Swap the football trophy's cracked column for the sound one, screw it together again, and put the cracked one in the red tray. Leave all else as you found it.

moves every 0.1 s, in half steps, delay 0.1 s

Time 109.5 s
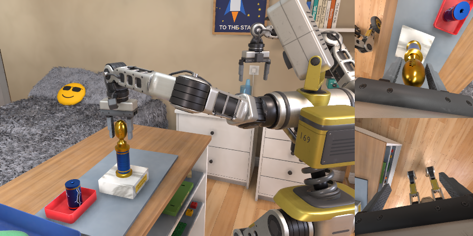C520 R587564553500600500598500520110e656522535 L453593457500600500401500511053e507543410

L500500500500392500500
L500500500500392500500
L500500500500392500500
L500500500500392500500
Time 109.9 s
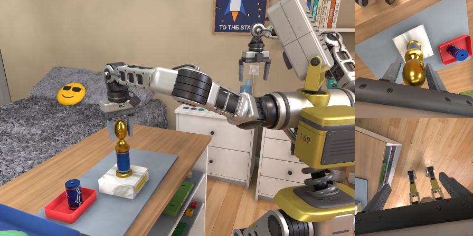C520 R587564553500600500598500520110e656522535 L453593457500600500431500428053e509537412

L500500500500392500500
L500500500500392500500e511466516
L500500500500392500500
L500500500500394500500
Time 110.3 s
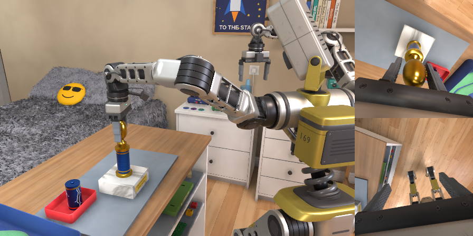C520 R587564553500600500598500520110e656522535 L453593457500600499506499400053e511531415

L500500500500394500500
L500500500500392500500e504494502
L500500500500392502500e502502496
L500500500500392502500e502502498
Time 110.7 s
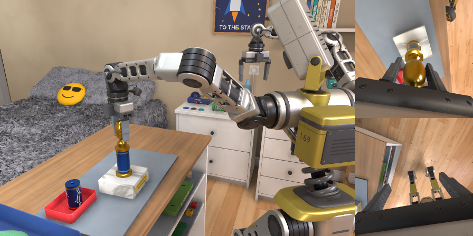C520 R587564553500600500598500520110e656522535 L453593457500600500570500429053e512528417

L502500500500392500500e500506496
L500500500500392500500e500502498
L500500500500392500500e500500500
L500500500500400500500
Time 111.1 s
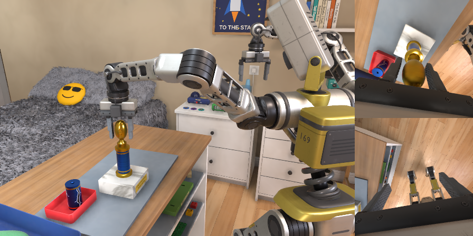C520 R587564553500600500598500520110e656522535 L453593457500600500600500502053e512528416

L500500500500438500500
L500500498500478500500
L500500500
L500500500500500500460
